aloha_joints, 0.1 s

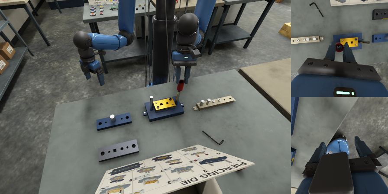R joints 30 8 111 0 -115 0, 428 -416 117, 6 -4 -100, -50 -87 0, 94. L joints -27 18 112 -11 -110 -159, 535 31 208, 38 1 -92, 1 -100 0, 27. Torso joints 767. Base. Camera 989 -113 645, -64 -3 -77, -2 100 -3
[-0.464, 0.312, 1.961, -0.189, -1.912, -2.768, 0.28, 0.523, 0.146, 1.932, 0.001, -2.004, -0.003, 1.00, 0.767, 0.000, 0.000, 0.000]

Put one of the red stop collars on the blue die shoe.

[-0.470, 0.303, 1.952, -0.188, -1.896, -2.758, 0.00, 0.524, 0.145, 1.932, 0.001, -2.004, -0.004, 1.00, 0.767, 0.000, 0.000, 0.000]
